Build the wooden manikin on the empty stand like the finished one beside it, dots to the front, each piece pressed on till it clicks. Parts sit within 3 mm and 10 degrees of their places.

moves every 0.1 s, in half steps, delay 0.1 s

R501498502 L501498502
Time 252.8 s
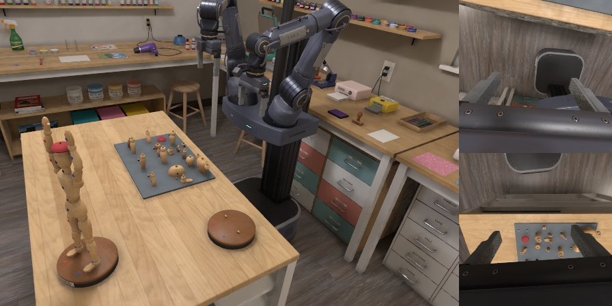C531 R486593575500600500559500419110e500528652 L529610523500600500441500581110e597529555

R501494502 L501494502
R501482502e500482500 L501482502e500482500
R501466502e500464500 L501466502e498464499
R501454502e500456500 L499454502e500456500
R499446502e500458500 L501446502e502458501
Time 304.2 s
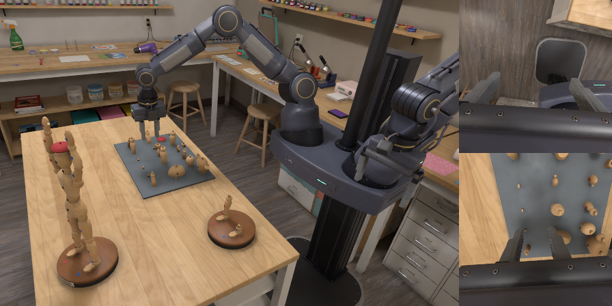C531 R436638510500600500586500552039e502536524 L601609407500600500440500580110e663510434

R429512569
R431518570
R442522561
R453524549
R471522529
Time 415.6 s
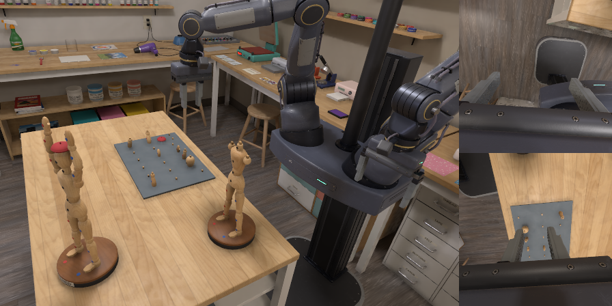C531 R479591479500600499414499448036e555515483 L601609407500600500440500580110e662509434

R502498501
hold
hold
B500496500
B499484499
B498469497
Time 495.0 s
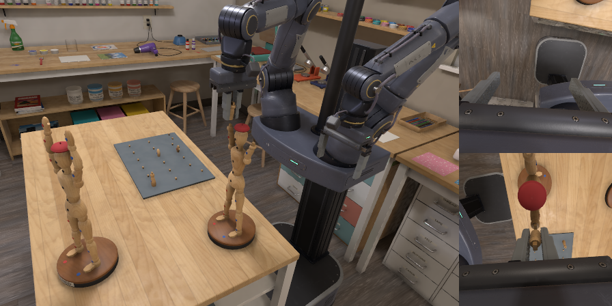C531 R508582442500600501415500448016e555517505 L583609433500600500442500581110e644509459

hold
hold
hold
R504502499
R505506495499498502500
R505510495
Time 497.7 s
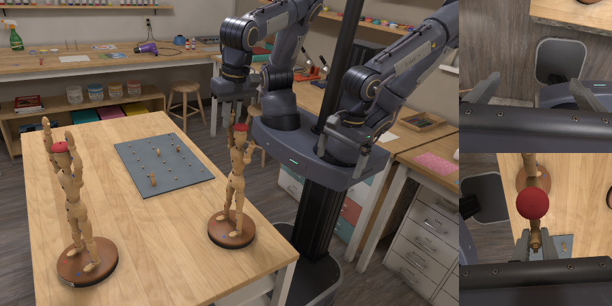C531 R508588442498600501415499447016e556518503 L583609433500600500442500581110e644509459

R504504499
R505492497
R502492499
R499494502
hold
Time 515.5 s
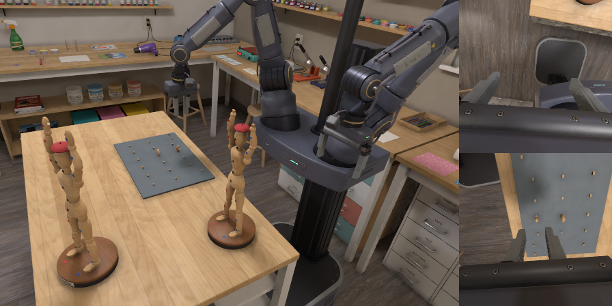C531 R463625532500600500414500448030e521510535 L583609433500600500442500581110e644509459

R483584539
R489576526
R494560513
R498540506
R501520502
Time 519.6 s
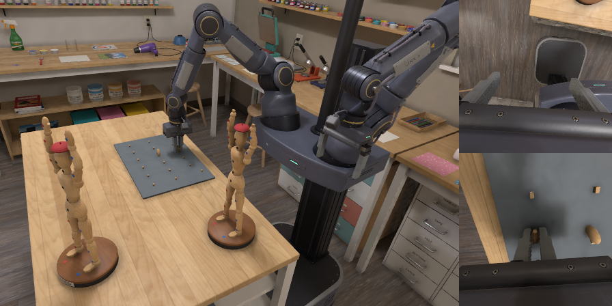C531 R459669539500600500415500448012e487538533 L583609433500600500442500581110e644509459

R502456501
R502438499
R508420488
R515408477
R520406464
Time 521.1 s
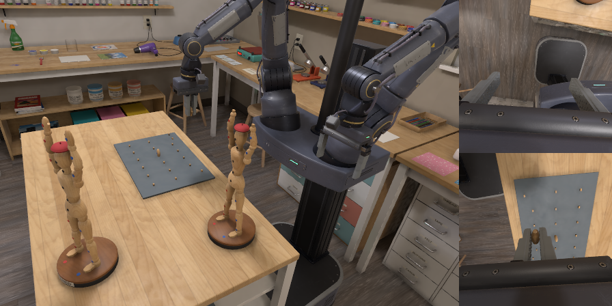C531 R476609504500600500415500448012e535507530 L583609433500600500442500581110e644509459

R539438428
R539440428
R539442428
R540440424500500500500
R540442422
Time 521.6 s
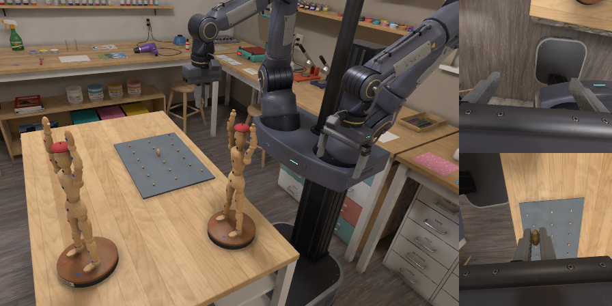C531 R487593484500600500415500448012e545506528 L583609433500600500442500581110e644509459

R542444423
R542446423
R540448422
R541448420
R540452422
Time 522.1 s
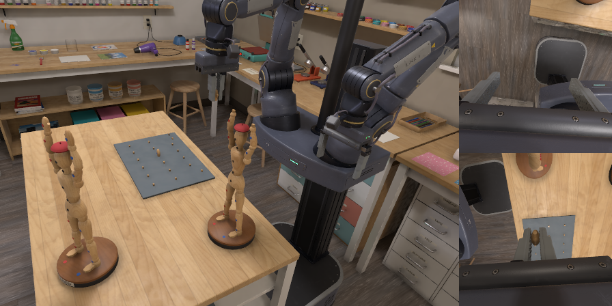C531 R498578462500600500415500448012e551509519 L583609433500600500442500581110e644509459

R540456424
R535468433
R531480442e506526458
R521496462
R514506481
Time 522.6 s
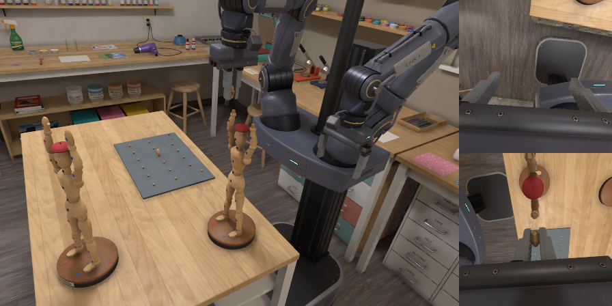C531 R508569442500600500415500448012e553515507 L583609433500600500442500581110e644509459

R505506495
hold
hold
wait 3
R498498506
hold
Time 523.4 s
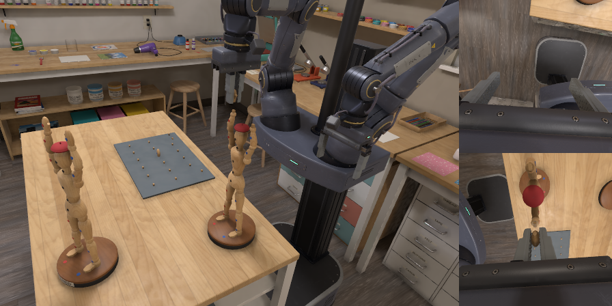C531 R509570441500600500415500448012e553516505 L583609433500600500442500581110e644509459

hold
hold
R504502499501500502500
R507506496505502504500
R505508495505502504500
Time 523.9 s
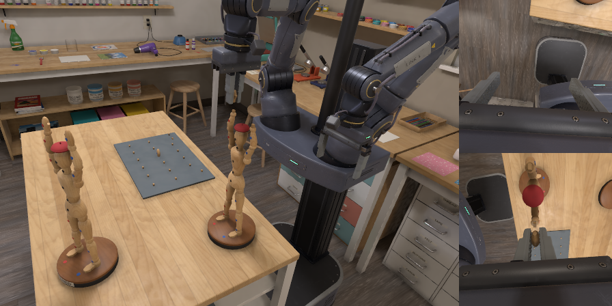C531 R509571440499600501415500448012e553517505 L583609433500600500442500581110e644509459

R503508497503500503500
R502508501501500502500
R502508501
R501506502
R501506504
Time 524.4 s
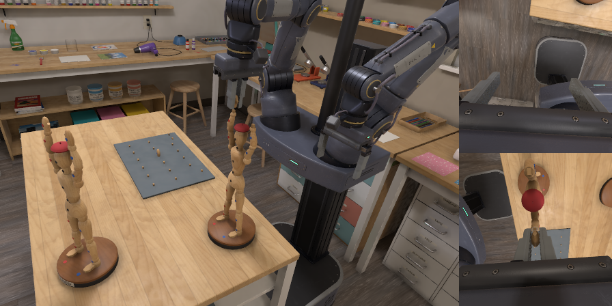C531 R510573439497600504414499448012e555518502 L583609433500600500442500581110e644509459

R501506504
R501508504
R501510502
R501510502
hold
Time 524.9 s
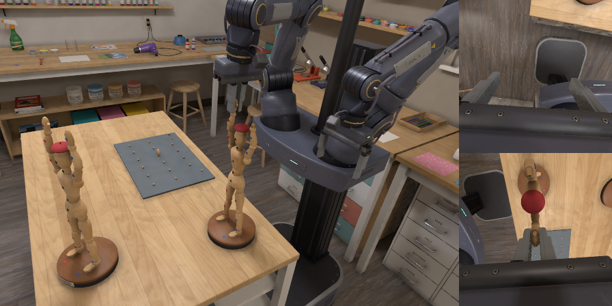C531 R510576439497600504414499448012e555518502 L583609433500600500442500581110e644509459

R501500504
hold
hold
R501506504
R501514504
R501516504
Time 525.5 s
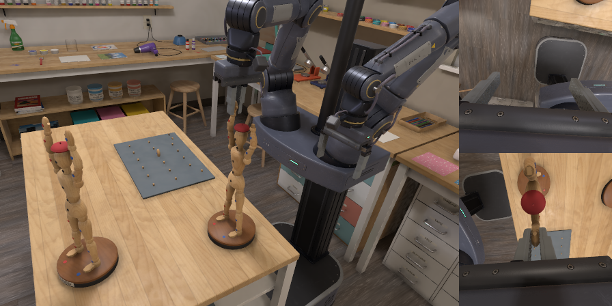C531 R510577439497600504414499448012e555518502 L583609433500600500442500581110e644509459

R499518504
R499518502
hold
R502518501
hold
R502516501
R502504501
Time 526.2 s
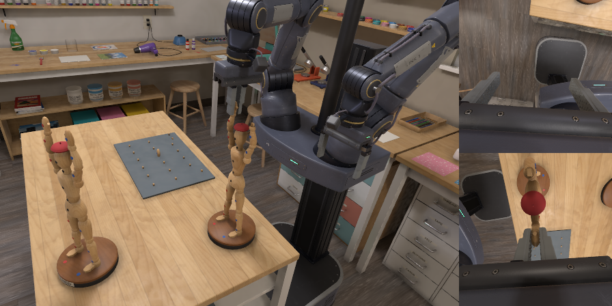C531 R510578440496600503414499448012e556518503 L583609433500600500442500581110e644509459

R500494500
R500494500
R501494502
R501496504
hold
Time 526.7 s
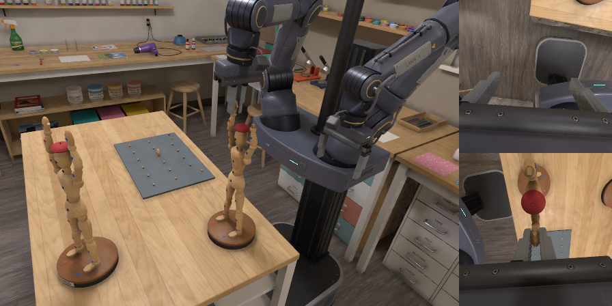C531 R510577439497600504414499448012e555518502 L583609433500600500442500581110e644510459

R499498504500500500513
R501500502
R501504502
hold
hold
hold
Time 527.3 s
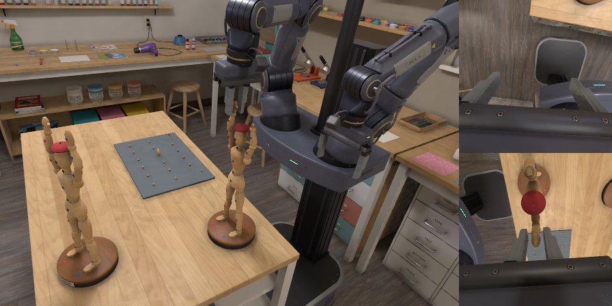C531 R510577439497600504414499448025e555518502 L583609433500600500442500581110e644510459

hold
hold
R498496506495500496500
R498492508491500493500
R498494508
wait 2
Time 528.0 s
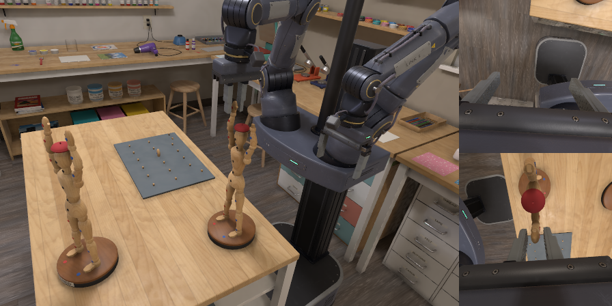C531 R510576440500600500414500448025e554517504 L583609433500600500442500581110e644509459

hold
R501498504500500500475
hold
hold
hold
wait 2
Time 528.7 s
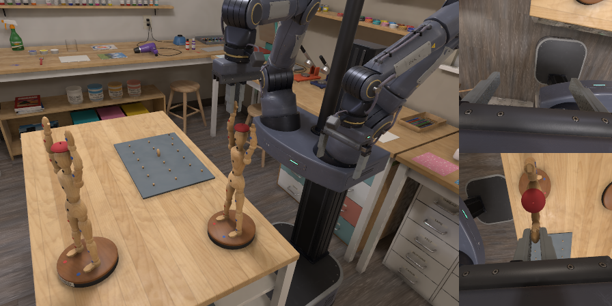C531 R510576440500600500414500448012e554517504 L583609433500600500442500581110e644509459

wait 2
R501498504499502498500
R501498504499502496500
hold
R499500504
hold
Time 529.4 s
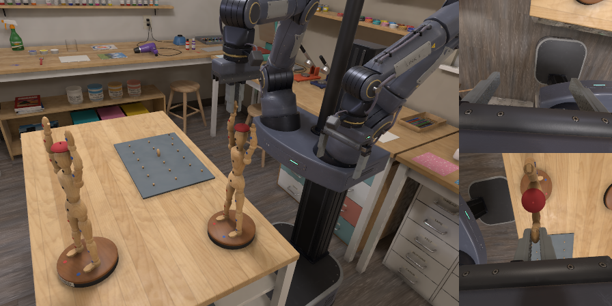C531 R510576440502600500414502449012e553517504 L583609433500600500442500581110e644509459

hold
R501508504
R501514504
R501520504
R501524504
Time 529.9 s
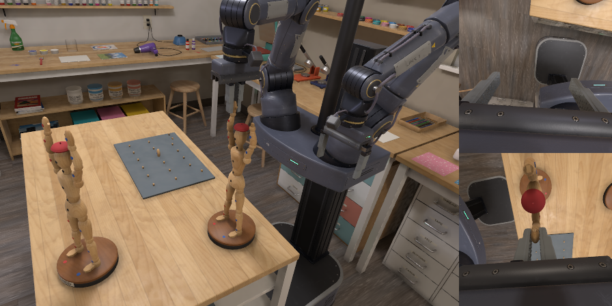C531 R509577441501600500414501449012e553517505 L583609433500600500442500581110e644509459

hold
hold
hold
R502504501
R502494501
R502494501
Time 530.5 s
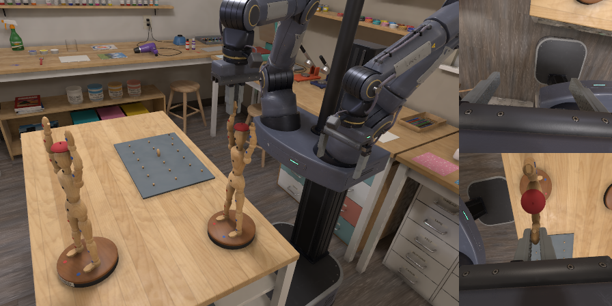C531 R510577441502600499414501449012e553517505 L583609433500600500442500581110e644509459

hold
hold
hold
R499500504500500500513
R499502504
hold
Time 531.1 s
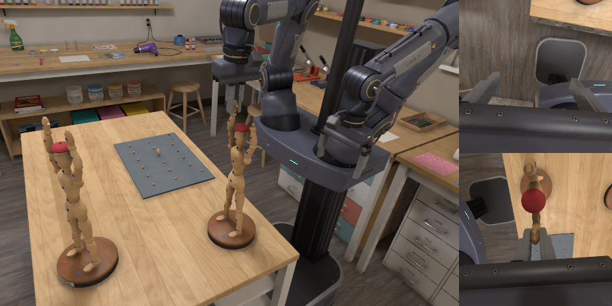C531 R510577440502600500414502449012e553517504 L583609433500600500442500581110e644510459

hold
hold
hold
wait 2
R501492502
R501484502
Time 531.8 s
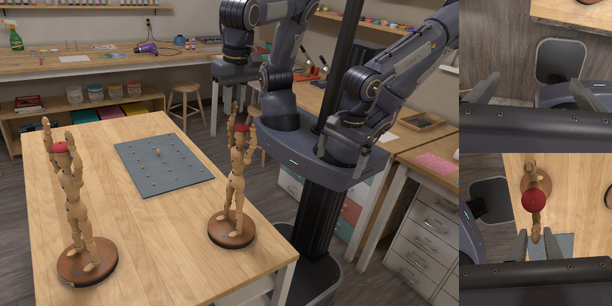C531 R509577440502600500414502449025e553517504 L583609433500600500442500581110e644510459

R501476502
R502470501499500502500
R502474501
R502482499499498502500
R502492501
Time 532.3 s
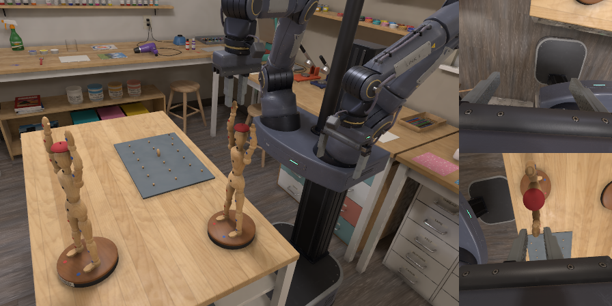C531 R510571440501600500414501449025e553517505 L583609433500600500442500581110e644509459

R501496502
hold
hold
R501498504500500500475
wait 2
R501500502
hold
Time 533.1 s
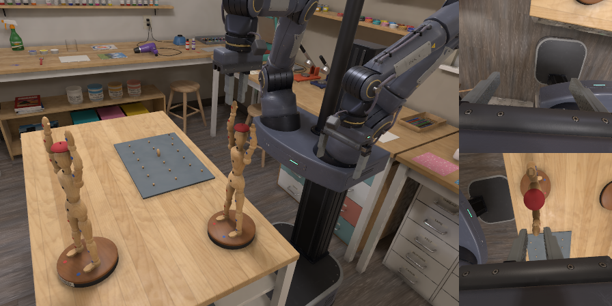C531 R510570440501600500414501448019e553517505 L583609433500600500442500581110e644509459

hold
hold
hold
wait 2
R501512504
R500522506499500498500
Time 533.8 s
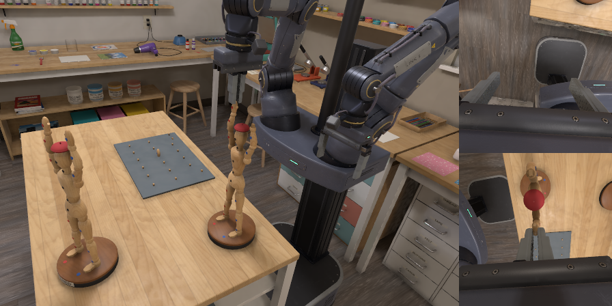C531 R510570439500600500414500448007e553517505 L583609433500600500442500581110e644509459

R501528504
R499532504
R499532502
hold
hold
R502510501
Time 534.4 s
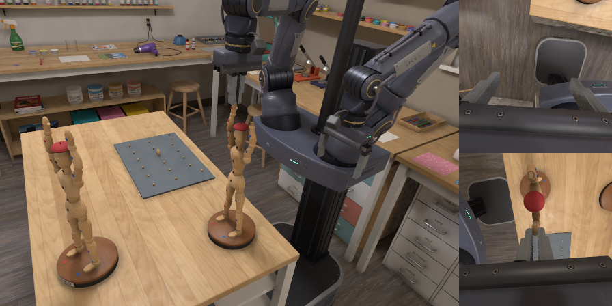C531 R510571440501600498414500448007e553516506 L583609433500600500442500581110e644509459

R502494499
R500492500502500499500
hold
hold
hold
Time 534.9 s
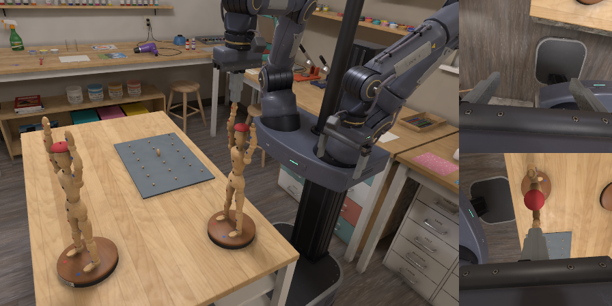C531 R510569440502600500414501448000e552517505 L583609433500600500442500581110e644510459

hold
hold
R501498504
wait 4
R499500502500500500527
hold
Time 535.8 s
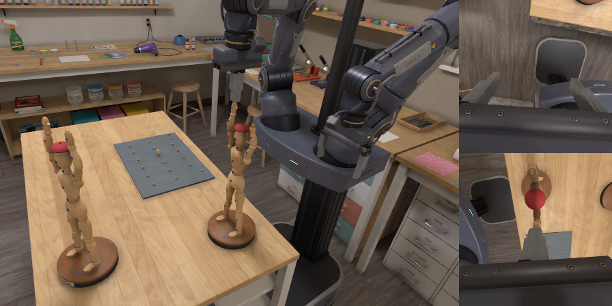C531 R510569440502600500414502448000e552516505 L583609433500600500442500581110e644510459

hold
hold
hold
hold
R501498504
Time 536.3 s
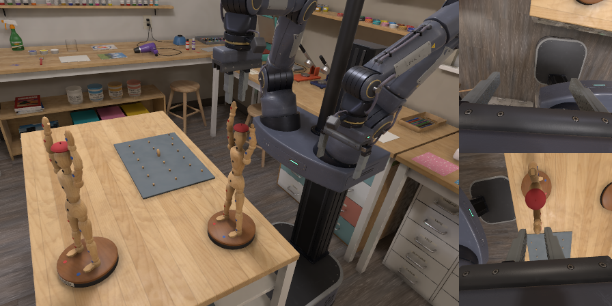C531 R510569440502600500414502448027e552517505 L583609433500600500442500581110e644510459

hold
hold
hold
hold
hold
R501506502
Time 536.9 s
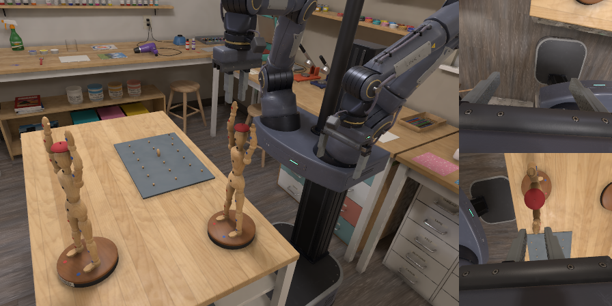C531 R510569440502600500414502448027e552517505 L583609433500600500442500581110e644510459

R501514502499500502500
R501524504
R499530504499500502500
R499526504499500502500
R499516504
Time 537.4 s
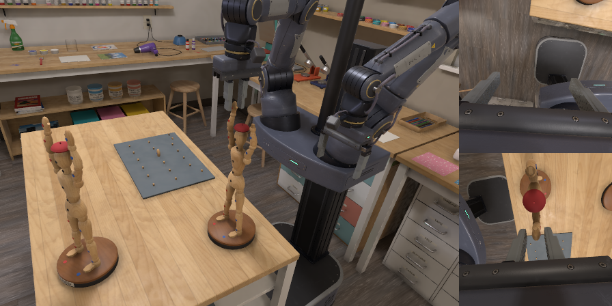C531 R510575440501600500414501448027e553517505 L583609433500600500442500581110e644510459

R501508504
hold
R501498502
hold
R499498504500500500473
hold
